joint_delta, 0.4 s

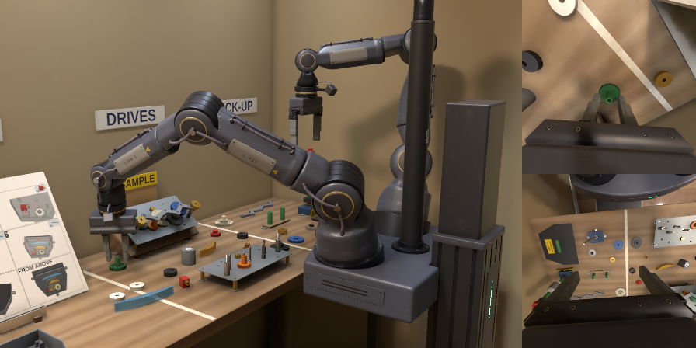R joints -20 7 11 101 -19 83 35, 356 -124 301, 0 0 -100, 0 100 0, 110. L joints 26 51 9 64 -19 57 -62, 596 385 35, 11 -13 -99, 76 65 -1, 32. Torso joints 515. Camera -516 1254 524, 59 -78 -20, -80 -60 0

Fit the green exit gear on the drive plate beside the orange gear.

L502509499498499492499468
